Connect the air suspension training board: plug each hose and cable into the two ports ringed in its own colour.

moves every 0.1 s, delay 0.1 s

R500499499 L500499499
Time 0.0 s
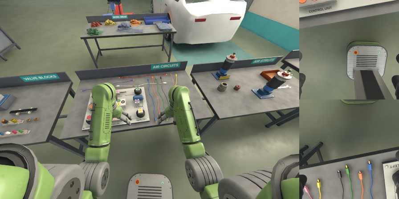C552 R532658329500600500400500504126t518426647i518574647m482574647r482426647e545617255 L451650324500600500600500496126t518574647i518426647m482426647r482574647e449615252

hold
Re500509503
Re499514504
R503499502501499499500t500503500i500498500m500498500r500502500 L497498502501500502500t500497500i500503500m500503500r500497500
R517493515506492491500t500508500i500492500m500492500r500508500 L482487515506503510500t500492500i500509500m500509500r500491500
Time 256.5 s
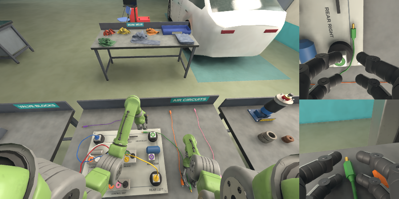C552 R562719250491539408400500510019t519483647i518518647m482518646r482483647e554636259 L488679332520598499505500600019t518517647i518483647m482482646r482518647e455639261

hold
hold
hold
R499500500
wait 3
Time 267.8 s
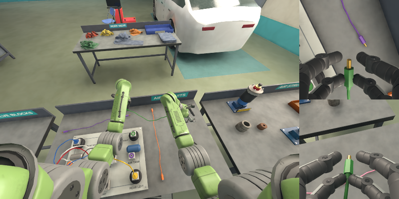C552 R568667338570571493490500400019t519483647i518518647m482506644r482488647e537624267 L449674364484599505530500595019t518517647i518483647m482488647r482512647e448632286

hold
hold
hold
L505497498
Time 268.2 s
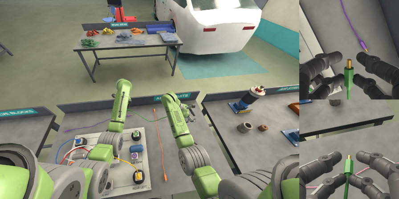C553 R572667338571570493490500400019t519483647i518518647m482506644r482488647e544624266 L453675363485599505530500595019t518517647i518483647m482488647r482512647e456631285

hold
hold
hold
hold
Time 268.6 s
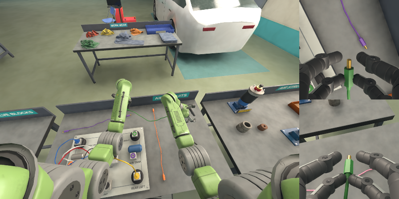C553 R570667338570571493490500400019t519483647i518518647m482506644r482488647e541624266 L451674363485599505530500595019t518517647i518483647m482488647r482512647e453631286

R501501499 L501500499
R502505498e500506501 L502504498e500505501
R502512498e500513501 L502511498e500512501
R500518499e500518501 L500518499e500519501
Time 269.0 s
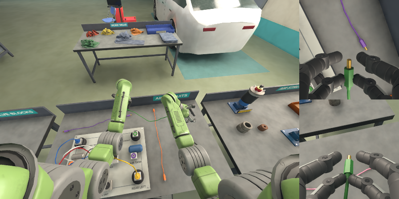C553 R571667338570571493490500400019t519483647i518518647m482506644r482488647e542624266 L452675363485599505530500595019t518517647i518483647m482488647r482512647e454632285

R499523499e500521502 L499523500e500521501
R499526499e500523502 L499526499e500523500
R500525499e500523501 L500525499e500523500
R500522499e500523502 L501522499e500523501
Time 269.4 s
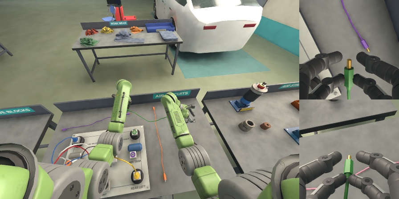C553 R571669338570571493490500400019t519483647i518518647m482506644r482488647e542624266 L452676363485599505530500595019t518517647i518483647m482488647r482512647e454632285

R501522499e500523502 L501521499e500522501
R500522499e500523501 L500522499e500522501
R500522499e500522501 L500522499e500522501
R500520499e500522501 L500521499e500522501
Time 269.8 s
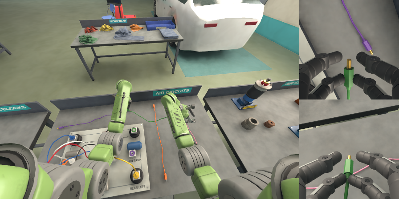C553 R571669338570571493490500400019t519483647i518518647m482506644r482488647e542624266 L452676363485599505530500595019t518517647i518483647m482488647r482512647e454632285

R500521499e500522501 L500521499e500522501
R500522499e500523501 L500521499e500522501
R500521499e500522501 L500521499e500522501
R500521499e500522501 L500521499e500522501
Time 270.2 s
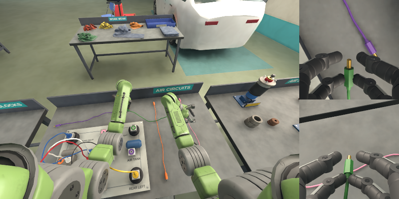C553 R571669338570571493490500400019t519483647i518518647m482506644r482488647e542624266 L452676363485599505530500595019t518517647i518483647m482488647r482512647e454632285

R500521499e500522501 L500521499e500522501
R500518499e500521501 L500517499e500521502
R500511499e500517501 L500511499e500516502
hold
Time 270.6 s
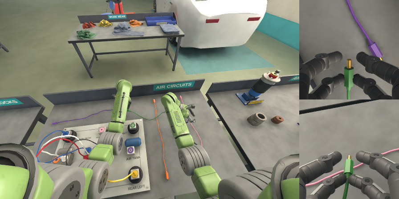C553 R571668338570571493490500400019t519483647i518518647m482506644r482488647e542624266 L452676363485599505530500595019t518517647i518483647m482488647r482512647e454632285

hold
hold
R500501499
hold
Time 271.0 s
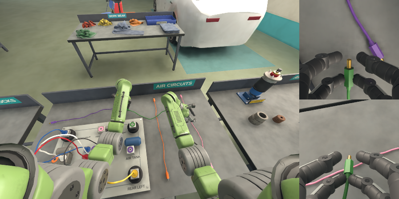C553 R571667338570571493490500400019t519483647i518518647m482506644r482488647e542624266 L452675363485599505530500595019t518517647i518483647m482488647r482512647e454632286

L500501499
L500504500
L500508500
L501511500
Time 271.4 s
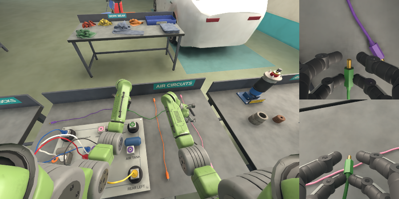C553 R571667338570571493490500400019t519483647i518518647m482506644r482488647e542624266 L452676363485599505530500595019t518517647i518483647m482488647r482512647e454632285

L500513499
L500510499
L500508499
hold
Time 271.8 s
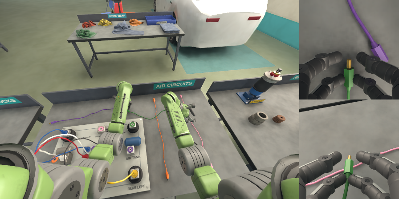C553 R571667338570571493490500400019t519483647i518518647m482506644r482488647e542624266 L452680364485599505530500595019t518517647i518483647m482488647r482512647e454633285

L501501499
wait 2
Lm500508497r500493497
Lm500501500r500499500
Lt500501500i500499500m500499500r500501500
Lt500502500i500498500m500498500r500502500
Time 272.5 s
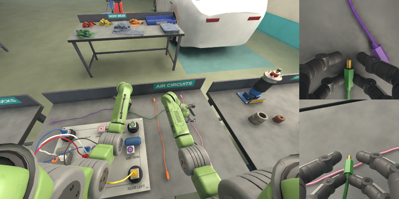C553 R571667338570571493490500400019t519483647i518518647m482506644r482488647e542624267 L452681364485599505530500595019t518517647i518482647m482487647r482513647e454633285

Lt500503500i500497500m500498500r500502500
Lt500504500i500496500m500497500r500503500
Lm500491500r500509500
Lt500501500i500499500m500490500r500510500
Lm500490500r500510500
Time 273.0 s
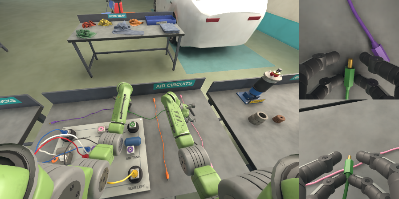C553 R571667338570571493490500400019t519483647i518518647m482506644r482488647e542624267 L452681364485599505530500595027t518522647i518479647m482483646r482517646e454633285

Lr500508500
Lm500495501
Lr500504501
Lm500498501r500502501
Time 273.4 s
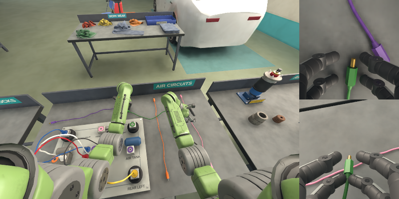C553 R571667338570571493490500400019t519483647i518518647m482506644r482488647e542624267 L452681364485599505530500595027t518521647i518479647m482477646r482525646e454633285

L500498499r500501501
L500494499m500499501r500500501
L500490499m500501501r500498501
L500490499m500503500r500496500
hold
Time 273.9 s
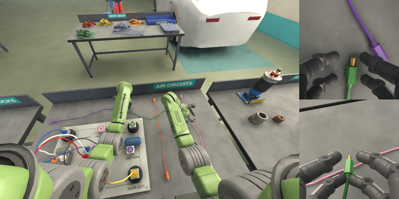C553 R571667338570571493490500400019t519483647i518518647m482506644r482488647e542624266 L452679364485599505531500595027t518521647i518479647m482475647r482525647e454633285

hold
hold
L500499500m500501500
Lt500497500i500503500m500503500r500497500
R500499499500500502500 L501497499501500503500t500496498i500506498m500506498r500494498
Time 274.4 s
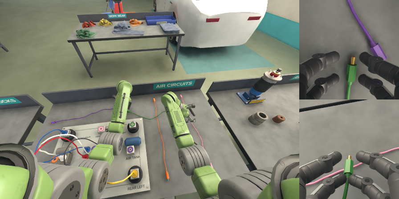C553 R571667338570571493490500400019t519483647i518518647m482506644r482488647e542624266 L452678364485599505530500595027t518521647i518479647m482478647r482522647e454632285

R500499499501500505500 L502496498502500506500t500484494i500522491m500523491r500477491
R501499499501499507500 L503494498503501510500t500498499i500503499m500504499r500496499
R502499499501499509500 L505493498504501513500t500489496i500516494m500516494r500484494
R501499499501500511500 L506493498505500517500t500507503i500490504m500490504r500510504
